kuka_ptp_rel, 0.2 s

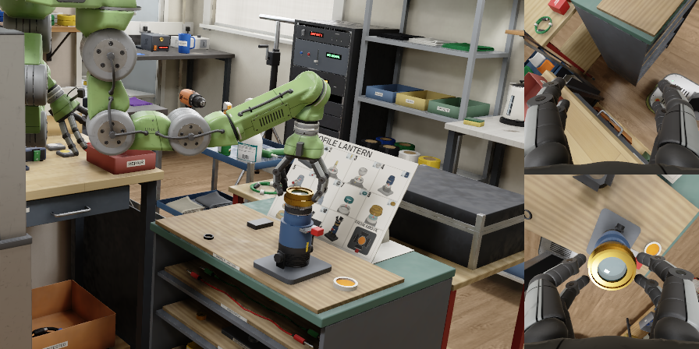R joints 25 3 74 40 113 157 148, 509 -394 220, 0 1 -100, 50 -87 0, 71, tips 19 -43 146, 18 44 146, -18 44 147, -18 -44 146. L joints 62 -45 71 91 110 -154 58, 340 347 201, 52 -37 -77, -76 -62 -22, 126, tips 18 74 147, 18 -74 147, -18 -74 147, -18 74 147. Torso joints 836. Base. Camera -702 -1548 744, 66 70 -28, 74 -66 8

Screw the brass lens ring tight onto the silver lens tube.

R: PTP_REL {A1 -0.10, A2 -1.17, A3 3.08, A4 -3.09, A5 3.20, A6 -4.05, A7 -17.71}
R: GRIP(70.5)
